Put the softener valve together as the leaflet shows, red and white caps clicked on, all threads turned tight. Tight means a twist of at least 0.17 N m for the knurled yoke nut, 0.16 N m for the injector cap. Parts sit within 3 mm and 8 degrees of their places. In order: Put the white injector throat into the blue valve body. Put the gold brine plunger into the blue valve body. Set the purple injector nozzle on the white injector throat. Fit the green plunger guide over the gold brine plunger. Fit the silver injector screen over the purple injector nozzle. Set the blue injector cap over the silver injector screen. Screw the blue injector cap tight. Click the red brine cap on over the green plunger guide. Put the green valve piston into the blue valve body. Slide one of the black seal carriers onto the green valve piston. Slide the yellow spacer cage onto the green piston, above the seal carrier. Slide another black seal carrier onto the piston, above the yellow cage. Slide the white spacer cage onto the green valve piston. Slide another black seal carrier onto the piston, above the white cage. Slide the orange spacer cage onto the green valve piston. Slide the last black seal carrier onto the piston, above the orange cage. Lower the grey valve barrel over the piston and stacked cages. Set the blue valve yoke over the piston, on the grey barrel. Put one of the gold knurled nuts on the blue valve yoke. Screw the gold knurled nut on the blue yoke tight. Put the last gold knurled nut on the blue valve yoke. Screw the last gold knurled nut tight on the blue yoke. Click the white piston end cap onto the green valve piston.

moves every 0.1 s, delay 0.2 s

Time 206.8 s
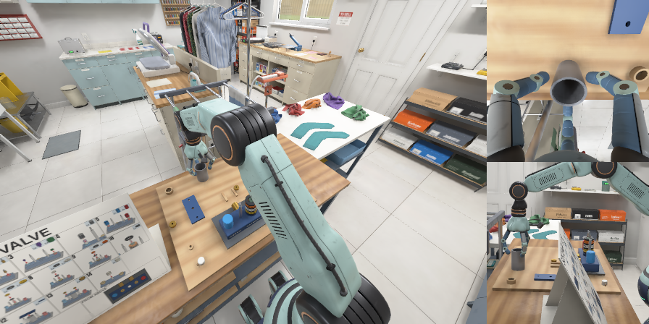C544 R451639382500600500400500497064t500460646i534520646m465520647e501548317

Rt500505500i496497500m505498500
Rt500501500i499500500m502500500
Rt500505498i492496497m508495497
Rt500512496i484491494m516491494
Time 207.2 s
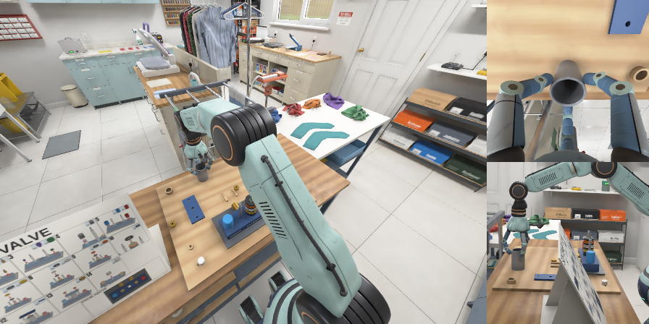C544 R451639382500600500400500497054t500465647i531517647m470517647e501548317

Rt500517494i478488491m521487491
Rt500516495
hold
Rm520489492
hold
R501498499
R505491495
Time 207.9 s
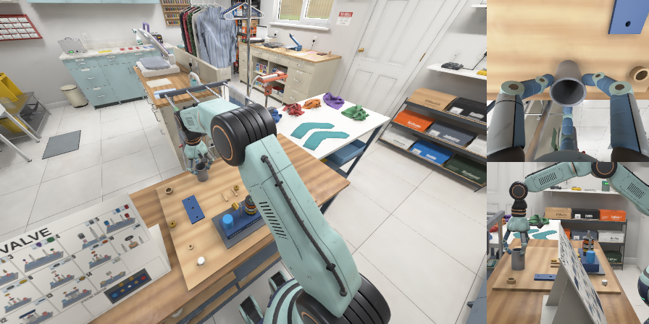C544 R451639382500600500400500497050t500467646i529517646m471516646e501548317

R510483490
R520477482
R528474475
R533472470
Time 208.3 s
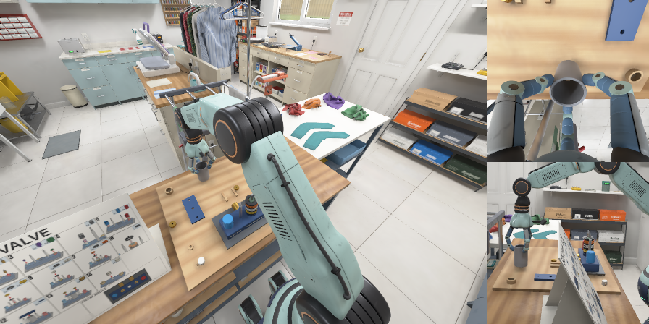C544 R453635380500600500400500497050t500467646i529517646m471516646e503544314

R534471468
R535471468
R535471468
R535471468
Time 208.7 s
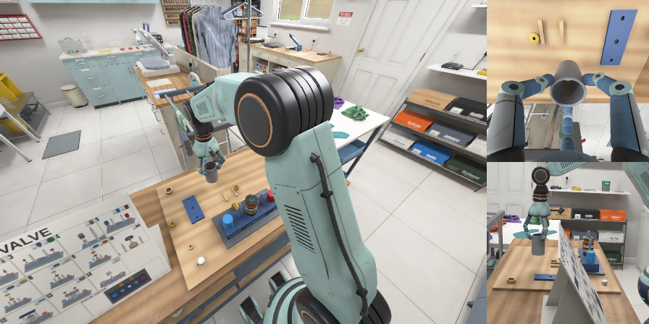C544 R468622366499600501400499497050t500467646i529517646m471516646e514529302

R535471467
R534471468
R535471469
R535471468
